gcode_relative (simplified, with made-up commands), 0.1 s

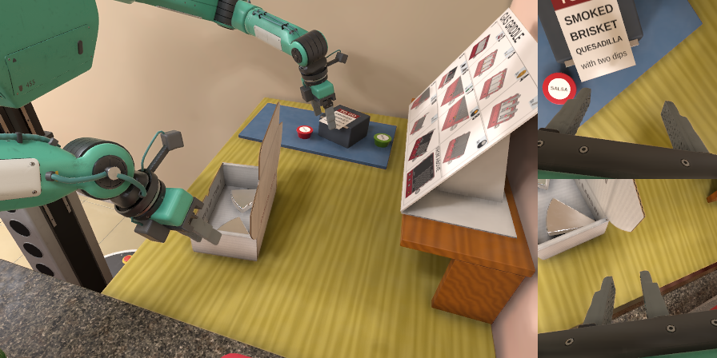R 563 -239 188, 44 36 -82, 90 -25 37, 30. L 680 326 130, 26 13 -96, 56 -83 4, 84. Base. Camera 771 -601 617, -21 76 -61, 96 27 0

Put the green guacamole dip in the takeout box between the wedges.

T2 G91 G1 X20.5 Y10.7 Z-0.3 A0.6 B-0.9 C-3.6 S83.6
